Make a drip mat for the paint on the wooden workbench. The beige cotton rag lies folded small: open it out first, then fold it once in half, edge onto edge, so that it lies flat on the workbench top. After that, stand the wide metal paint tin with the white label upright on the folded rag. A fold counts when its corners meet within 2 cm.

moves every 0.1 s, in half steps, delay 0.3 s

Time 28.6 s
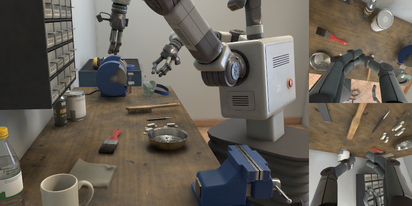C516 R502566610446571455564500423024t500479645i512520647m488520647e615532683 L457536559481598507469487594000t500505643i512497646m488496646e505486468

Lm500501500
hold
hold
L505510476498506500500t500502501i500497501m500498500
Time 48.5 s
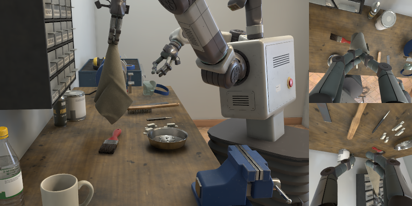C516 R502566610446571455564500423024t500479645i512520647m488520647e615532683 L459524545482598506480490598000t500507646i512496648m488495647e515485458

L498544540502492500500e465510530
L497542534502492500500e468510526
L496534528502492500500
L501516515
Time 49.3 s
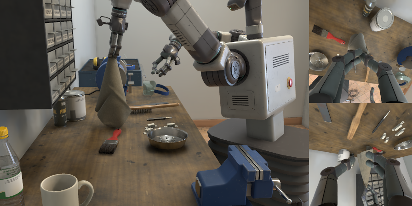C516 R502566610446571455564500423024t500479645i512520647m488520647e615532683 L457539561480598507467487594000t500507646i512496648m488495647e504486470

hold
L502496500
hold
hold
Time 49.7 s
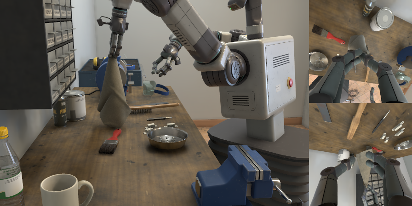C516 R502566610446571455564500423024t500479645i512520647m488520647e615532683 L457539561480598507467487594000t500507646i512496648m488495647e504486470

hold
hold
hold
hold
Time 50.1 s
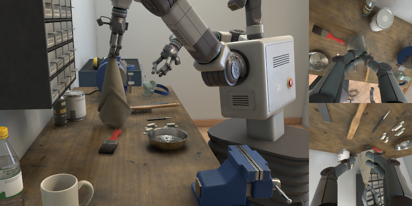C516 R502566610446571455564500423024t500479645i512520647m488520647e615532683 L456539561480598507467487594000t500507646i512496648m488495647e504486470

hold
hold
hold
hold
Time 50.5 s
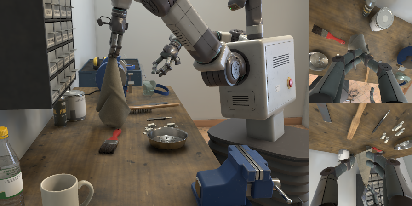C516 R502566610446571455564500423024t500479645i512520647m488520647e615532683 L456539561480598507467487594000t500507646i512496648m488495647e504486470

hold
hold
hold
hold
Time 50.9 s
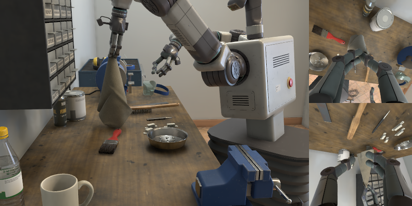C516 R502566610446571455564500423024t500479645i512520647m488520647e615532683 L456539561480598507467487594000t500507646i512496648m488495647e504486470

hold
hold
hold
hold
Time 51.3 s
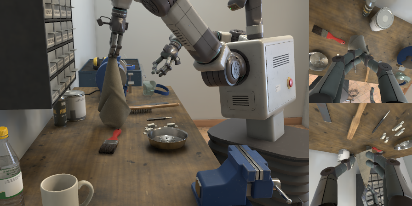C516 R502566610446571455564500423024t500479645i512520647m488520647e615532683 L456539561480598507467487594000t500507646i512496648m488495647e504486470

hold
hold
hold
hold
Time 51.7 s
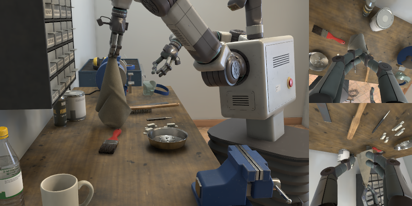C516 R502566610446571455564500423024t500479645i512520647m488520647e615532683 L456539561480598507467487594000t500507646i512496648m488495647e504486470

hold
hold
hold
hold
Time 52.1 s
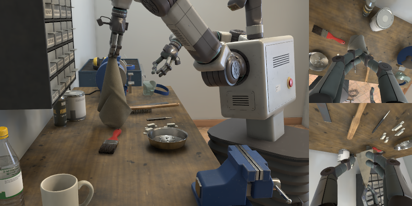C516 R502566610446571455564500423024t500479645i512520647m488520647e615532683 L456539561480598507467487594000t500507646i512496648m488495647e504486470

hold
hold
hold
hold
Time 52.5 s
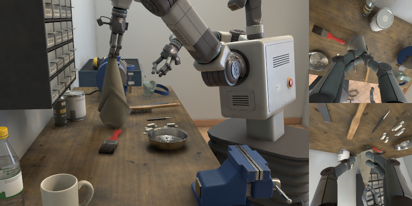C516 R502566610446571455564500423024t500479645i512520647m488520647e615532683 L456539561480598507467487594000t500507646i512496648m488495647e504486470

hold
hold
hold
hold
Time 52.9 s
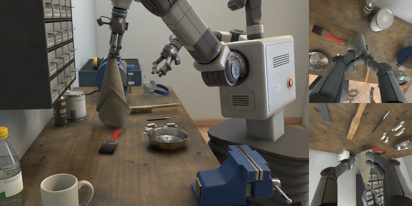C516 R502566610446571455564500423024t500479645i512520647m488520647e615532683 L456539561480598507467487594000t500507646i512496648m488495647e504486470

hold
hold
hold
hold
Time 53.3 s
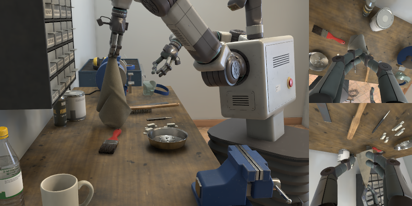C516 R502566610446571455564500423024t500479645i512520647m488520647e615532683 L456539561480598507467487594000t500507646i512496648m488495647e504486470

hold
hold
hold
hold
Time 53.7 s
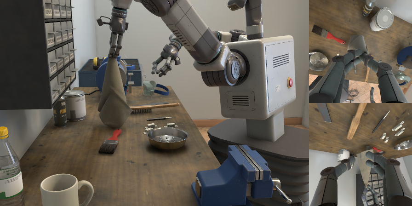C516 R502566610446571455564500423024t500479645i512520647m488520647e615532683 L456539561480598507467487594000t500507646i512496648m488495647e504486470

hold
hold
hold
hold
hold
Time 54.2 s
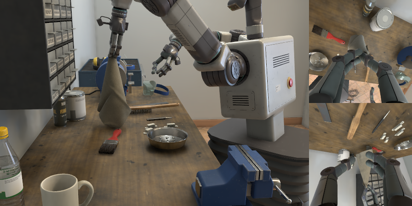C516 R502566610446571455564500423024t500479645i512520647m488520647e615532683 L456539561480598507467487594000t500507646i512496648m488495647e504486470

hold
hold
hold
hold
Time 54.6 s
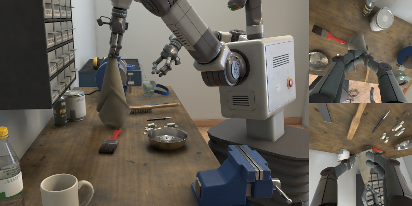C516 R502566610446571455564500423024t500479645i512520647m488520647e615532683 L456539561480598507467487594000t500507646i512496648m488495647e504486470

hold
hold
hold
hold
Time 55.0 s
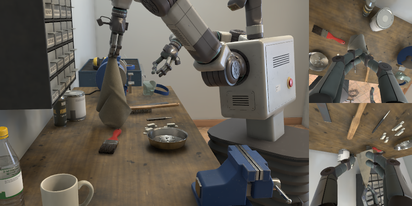C516 R502566610446571455564500423024t500479645i512520647m488520647e615532683 L456539561480598507467487594000t500507646i512496648m488495647e504486470

hold
hold
hold
hold
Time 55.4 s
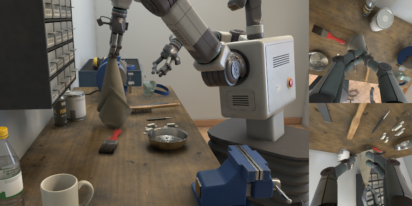C516 R502566610446571455564500423024t500479645i512520647m488520647e615532683 L456539561480598507467487594000t500507646i512496648m488495647e504486470

hold
hold
hold
hold
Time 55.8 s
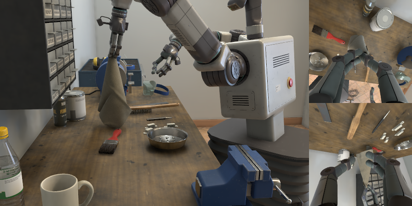C516 R502566610446571455564500423024t500479645i512520647m488520647e615532683 L456539561480598507467487594000t500507646i512496648m488495647e504486470

hold
hold
hold
hold
